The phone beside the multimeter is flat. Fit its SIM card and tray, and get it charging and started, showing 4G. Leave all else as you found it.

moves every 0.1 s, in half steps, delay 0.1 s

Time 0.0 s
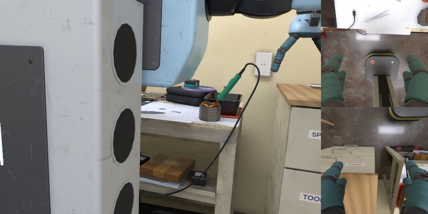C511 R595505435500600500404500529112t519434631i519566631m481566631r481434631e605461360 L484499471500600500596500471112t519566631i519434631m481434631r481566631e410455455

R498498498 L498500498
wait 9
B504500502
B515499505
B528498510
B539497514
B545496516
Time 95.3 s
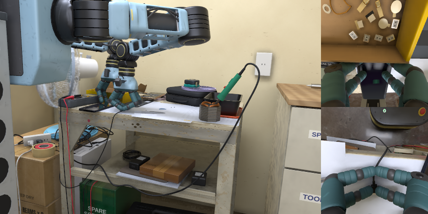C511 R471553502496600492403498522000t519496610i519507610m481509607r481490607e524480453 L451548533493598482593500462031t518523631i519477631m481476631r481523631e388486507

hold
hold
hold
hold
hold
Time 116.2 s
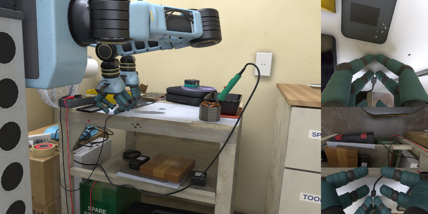C511 R464551486506598518405500531017t519483609i519516610m481516609r481483609e531481453 L472549510500600502596500471002t519510631i519492631m481492631r481510631e397482507

Lt500494497i500509495m500510495r500490495
Li500508497m500508497
Lt500497499i500505498r500494497
L498498498t500503501i500494502m500495501r500503501
L498496498m500494502r500504502
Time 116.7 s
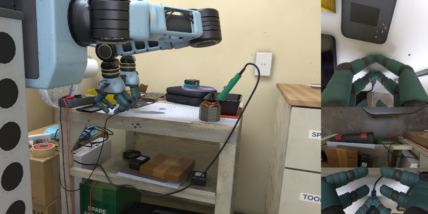C511 R464551486506598518405500531017t519483609i519516610m481516609r481483609e531481453 L472549510500600502596500471000t519508630i519495629m481495630r481507630e397482507

L498492498r500503501
L497490496500502498500m500497501
L497490494500506498500m500499500
L497494492500508500500t500500501
L496496490500510500500t500499501i500501500m500501500r500499500
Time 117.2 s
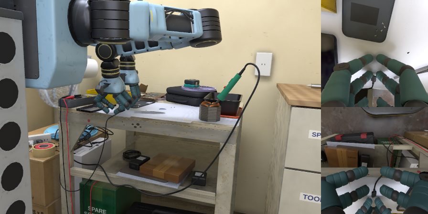C511 R464551486506598518405500531017t519483609i519516610m481516609r481483609e531481453 L472548509501600502595500469004t519510630i519490631m481490631r481510631e396481508

L496498490
L497498492
hold
hold
hold
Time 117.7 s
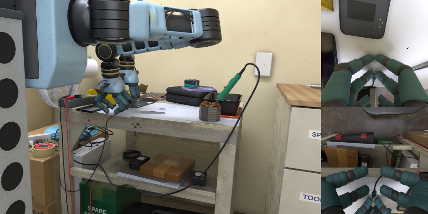C511 R464551486506598518405500531017t519483609i519516610m481516609r481483609e531481453 L472548508501600502594500466003t519510631i519491631m481490631r481510631e396481508

Li500499500
L498500498
L498502498
L498504498
L498504498
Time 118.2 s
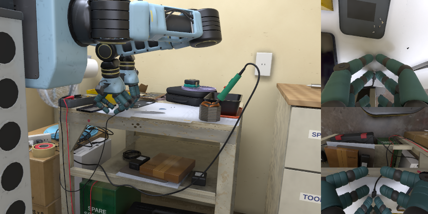C511 R464551486506598518405500531017t519483609i519516610m481516609r481483609e531481453 L472548508501600502594500466003t519510631i519490631m481490631r481510631e396481508

hold
L500502498
hold
hold
L498500498
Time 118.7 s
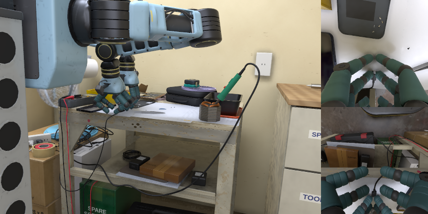C511 R464551486506598518405500531017t519483609i519516610m481516609r481483609e531481453 L472549508501600502594500466003t519510631i519490631m481490631r481510631e396481508

hold
hold
hold
L498496498
L498494498
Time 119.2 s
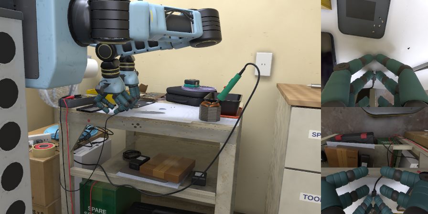C511 R464551486506598518405500531017t519483609i519516610m481516609r481483609e531481453 L472549508501600502594500466003t519510631i519490631m481490631r481510631e396481508

L496494499
L494496501
L494498501
L496500499
L496502499
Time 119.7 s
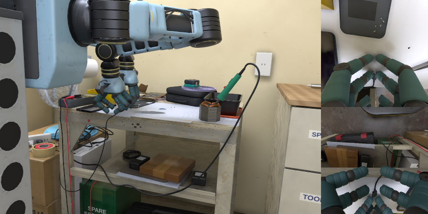C511 R464551486506598518405500531017t519483609i519516610m481516609r481483609e531481453 L471548508501600502594500466003t519510631i519490631m481490631r481510631e395481508

L498502498
L500502498
hold
L502502498
hold
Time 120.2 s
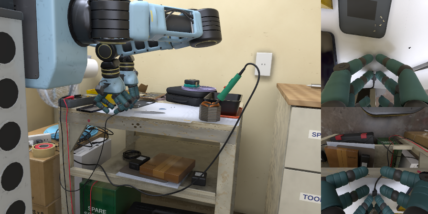C511 R464551486506598518405500531017t519483609i519516610m481516609r481483609e531481453 L471549507501600502594500466003t519510631i519490631m481490631r481510631e395481508

hold
hold
L497500496
L497500492
L496500490
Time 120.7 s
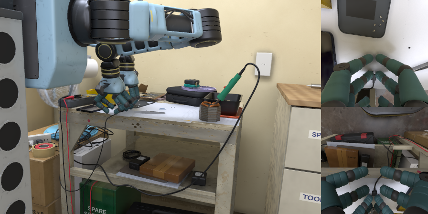C511 R464551486506598518405500531017t519483609i519516610m481516609r481483609e531481453 L472549507501600502594500466003t519510631i519490631m481490631r481510631e396481508

L496500490
L494500491
L494500491
L494500491
L494500491
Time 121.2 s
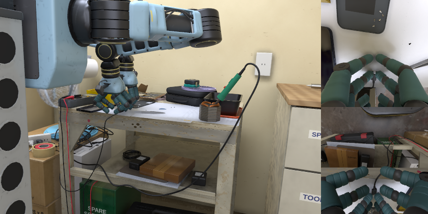C511 R464551486506598518405500531017t519483609i519516610m481516609r481483609e531481453 L471549505501600502594500466003t519510631i519490631m481491631r481510631e395481508

L494500491m500499500
L494500491
L494500491
L496498490
Lr500500501
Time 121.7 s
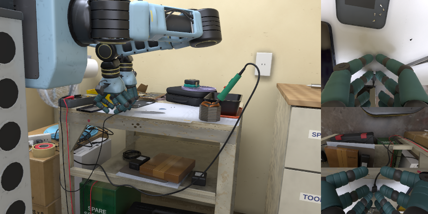C511 R464551486506598518405500531017t519483609i519516610m481516609r481483609e531481453 L470549504501600502594500466003t519510631i519490631m481490631r481510631e395481508

L497500496
L498500498
hold
Lr500500499
hold
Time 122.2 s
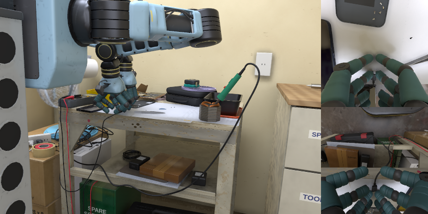C511 R464551486506598518405500531017t519483609i519516610m481516609r481483609e531481453 L470549503501600502594500466003t519510631i519490631m481490631r481510632e395481508

R498502500500502500500 Lm500500501
R498508502502504498500
R499516504504508497500
R497520505504508497500
R497518505504508499500e495504509
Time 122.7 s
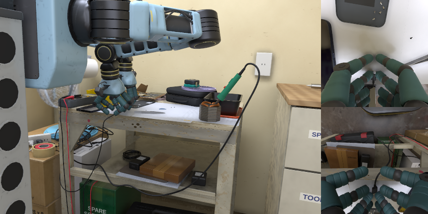C511 R464553487507598519406500533017t519483609i519516610m481516609r481483609e531481454 L470549503501600502594500466003t519510631i519490631m481490631r481510631e395481508

R498512502
R498508502
R500506500
R500508500
R500506500
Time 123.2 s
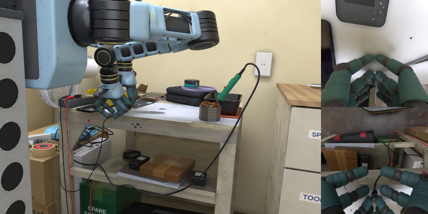C511 R464556488508598520407500536017t519483609i519516610m481516609r481483609e530482455 L470549503501600502594500466003t519510631i519490631m481490632r481510631e395481508

R498506498 Lm500500499
R498502498
hold
hold
hold
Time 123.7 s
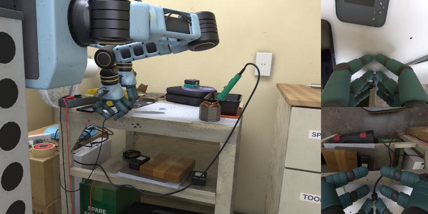C511 R464557488508598520407500536017t519483609i519516610m481516609r481483609e530483455 L470549503501600502594500466003t519510631i519490631m481490631r481510631e395481508

R500500500497500492500
R500500500496500486500
R500500500493500483500
R500498500493500483500 Lm500500501
R500498500493502483500 L497500496
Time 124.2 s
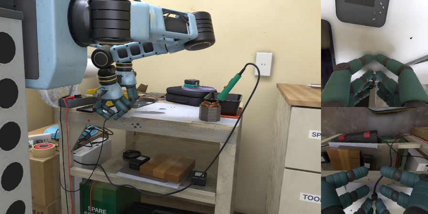C511 R464557488514597518407507536017t519483609i519516610m481516609r481483609e527482458 L470549503501600502594500466003t519510631i519490631m481490631r481510631e395481508

R500498498493502483500 L497500494
R500500498496502486500 L495500493
L495500493
L495500493
L497500492r500499500
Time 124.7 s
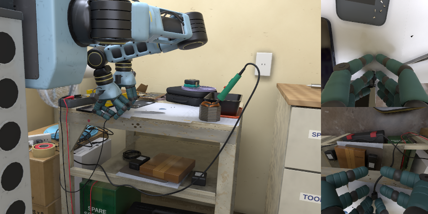C511 R465557488524596514408517536017t519483609i519516610m481517609r481483609e523482464 L470549502501600502594500466003t519510631i519490631m481490631r481510631e394481509

Rm500500501 Lr500499501
L497500496
hold
hold
Rm500500499
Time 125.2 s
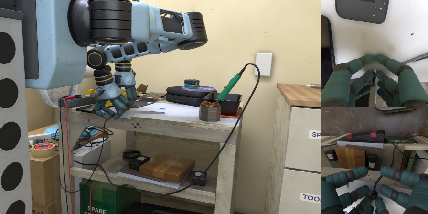C511 R465557488524596514408517536017t519483609i519516610m481516609r481483609e523482464 L469549502501600502594500466003t519510631i519490631m481490631r481511632e394481509

Lr500498499
L497500496
L497500494
Lr500498499
L497500494m500501500
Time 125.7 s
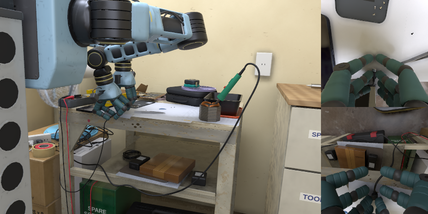C511 R465557488524596514408517536017t519483609i519516610m481516609r481483609e523482464 L469549501501600502594500466003t519510631i519490631m481490632r481510632e394481509

L495500495m500501499r500498499
L495500493
Lr500498499
hold
hold
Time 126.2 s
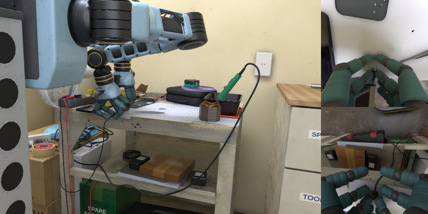C511 R465557488524596514408517536017t519483609i519516610m481516609r481483609e523482464 L469549500501600502594500466003t519510631i519490631m481490631r481510631e394481509

Lr500498499
hold
R498498502498500498500
R498498502498502498500
R497498505498504498500
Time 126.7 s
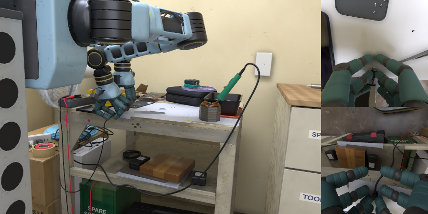C511 R465557488524596514409518536017t519483609i519516610m481516609r481483609e523482464 L469549500501600502594500466003t519510631i519490631m481490631r481509631e394481509

R496500503498504498500
Rm500500501
Lm500502500r500499500
Rm500501501
hold
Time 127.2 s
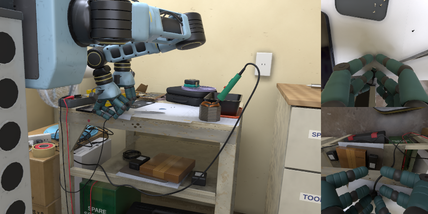C511 R465557488525596512409519538017t519483609i519516610m481516609r481483609e522482465 L469549500501600502594500466003t519510631i519490631m481490631r481509631e394481509

Rm500501501
hold
Rt500505499i500495499m500495500r500505500
hold
Rt500505500i500495500m500495500r500505500
Rt500505500i500495500m500495500r500505500
